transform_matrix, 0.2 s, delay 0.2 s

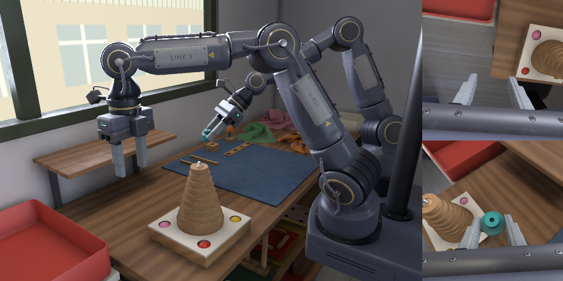R 511 147 264, 42 58 -70, 81 -58 1, 37. L 433 522 309, -1 0 -100, 4 -100 0, 50. Base. Camera -85 923 591, 57 -75 -34, -80 -60 0
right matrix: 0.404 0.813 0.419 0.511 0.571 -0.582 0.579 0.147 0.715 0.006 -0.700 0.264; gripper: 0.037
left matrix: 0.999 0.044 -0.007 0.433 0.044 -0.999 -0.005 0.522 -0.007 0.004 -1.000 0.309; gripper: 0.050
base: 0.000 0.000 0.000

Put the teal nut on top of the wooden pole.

right matrix: 0.303 0.898 0.318 0.458 0.623 -0.440 0.647 0.242 0.721 0.002 -0.693 0.267; gripper: 0.000
left matrix: 0.999 0.044 -0.007 0.433 0.044 -0.999 -0.004 0.522 -0.008 0.004 -1.000 0.309
